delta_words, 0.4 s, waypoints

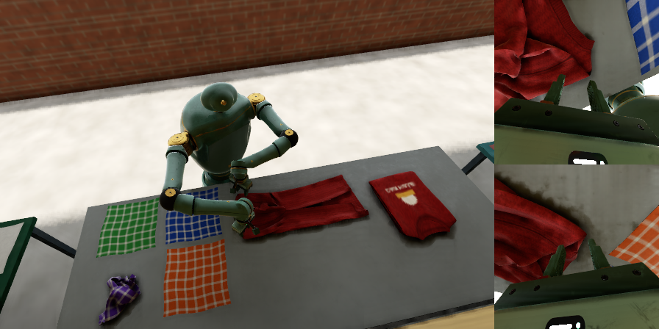R -58 1092 467, -1 100 -1, -59 -1 -81, 43. L -72 1090 682, 0 100 1, -80 0 59, 44. Base. Camera 1955, -3 78 62, 100 4 0

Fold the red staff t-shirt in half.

R right 10 down 43 away 7 ccw 1 L down 43 near 5 tipaway 0 B500500500
